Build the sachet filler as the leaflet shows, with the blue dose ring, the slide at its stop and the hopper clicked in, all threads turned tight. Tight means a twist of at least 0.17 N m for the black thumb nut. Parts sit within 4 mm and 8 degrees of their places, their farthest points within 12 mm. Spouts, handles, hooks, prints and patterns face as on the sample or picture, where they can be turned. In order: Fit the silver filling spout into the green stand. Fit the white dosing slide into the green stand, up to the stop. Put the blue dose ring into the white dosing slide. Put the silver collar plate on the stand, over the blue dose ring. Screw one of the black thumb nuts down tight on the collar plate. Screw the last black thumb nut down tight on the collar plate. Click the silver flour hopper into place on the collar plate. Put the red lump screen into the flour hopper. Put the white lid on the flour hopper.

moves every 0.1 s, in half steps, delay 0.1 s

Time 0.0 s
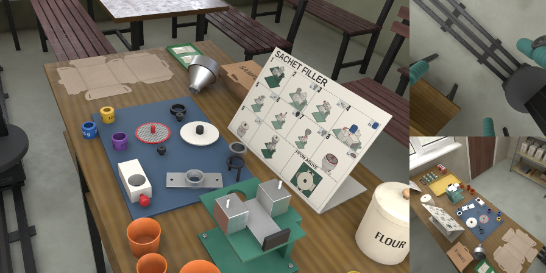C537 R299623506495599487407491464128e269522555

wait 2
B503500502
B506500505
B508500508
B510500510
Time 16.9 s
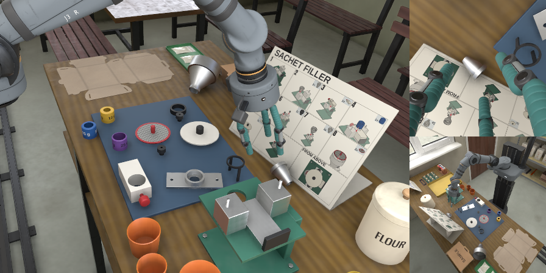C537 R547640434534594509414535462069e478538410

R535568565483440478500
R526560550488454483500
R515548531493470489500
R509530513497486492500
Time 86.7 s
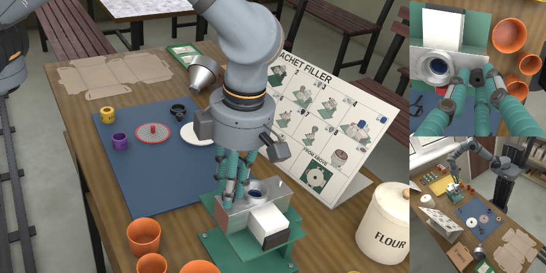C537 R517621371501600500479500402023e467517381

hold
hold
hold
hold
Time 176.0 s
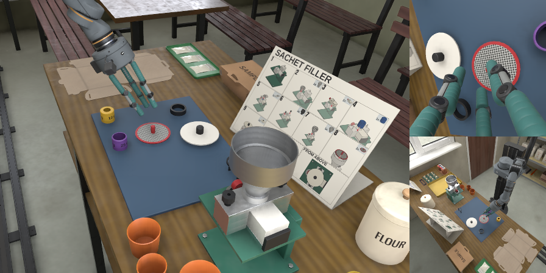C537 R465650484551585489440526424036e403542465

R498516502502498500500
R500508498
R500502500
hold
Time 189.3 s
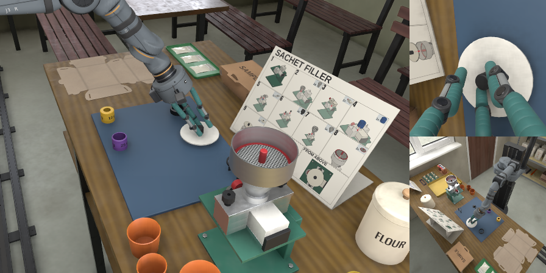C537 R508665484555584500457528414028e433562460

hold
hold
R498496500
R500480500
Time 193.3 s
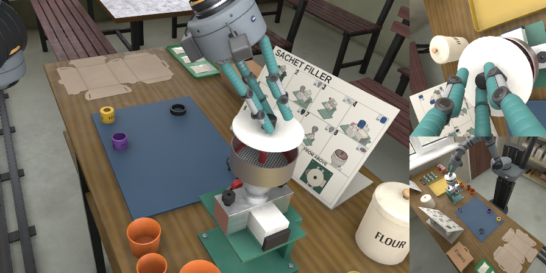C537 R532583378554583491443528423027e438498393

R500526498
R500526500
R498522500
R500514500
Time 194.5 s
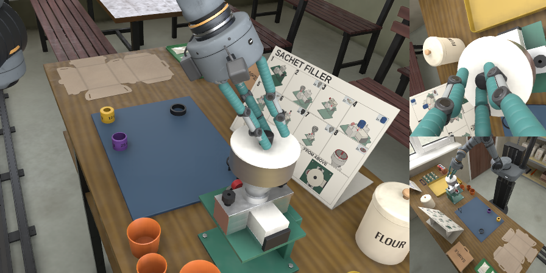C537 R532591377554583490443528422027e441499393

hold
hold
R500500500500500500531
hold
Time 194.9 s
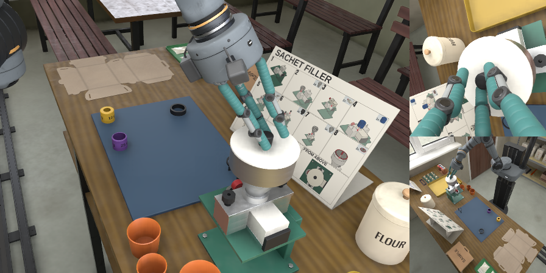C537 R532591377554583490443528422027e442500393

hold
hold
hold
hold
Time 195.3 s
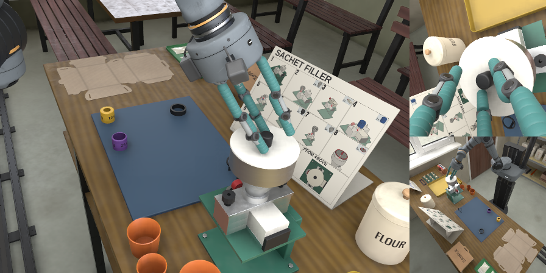C537 R532591377555583490443528422054e442499393

R500504500
hold
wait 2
R496496500
R486482504
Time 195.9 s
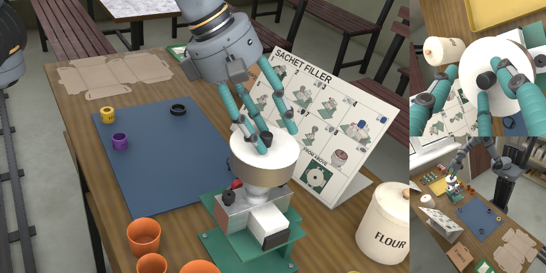C537 R531590377554583490443528422057e441499393

R476464505
R464446506e452482517
R460440506e446482518
R463442510
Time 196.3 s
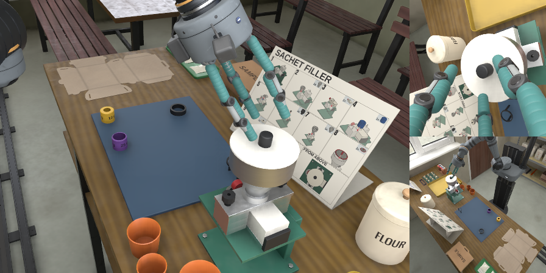C537 R525580379555583490443528422058e431496396

R472454505
R482468502
R490482501
hold
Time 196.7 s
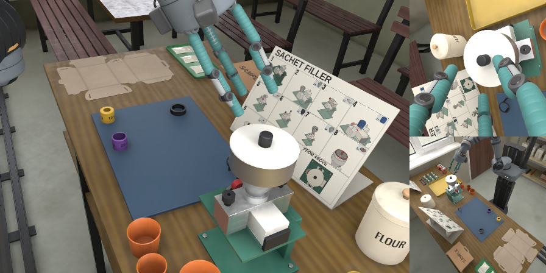C537 R520572380555583490443528422058e424494397

hold
hold
hold
hold
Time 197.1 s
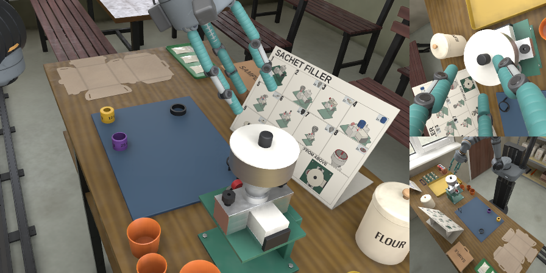C537 R520572380554583490443528422058e424494397

hold
hold
hold
hold
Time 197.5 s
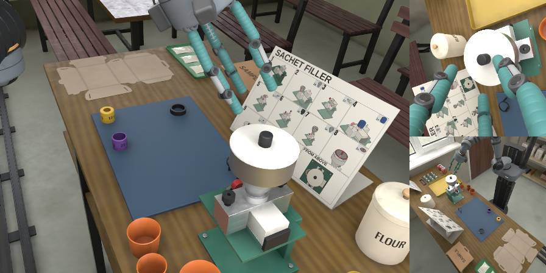C537 R520572380554583490443528422058e424494397

hold
hold
hold
hold
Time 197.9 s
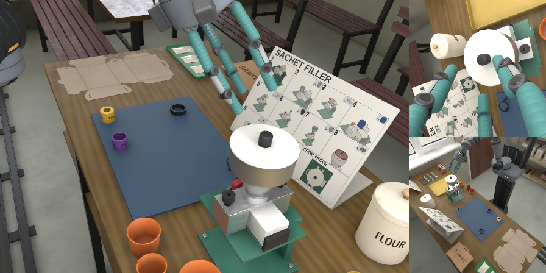C537 R520572380554583490443528422058e424494397

done
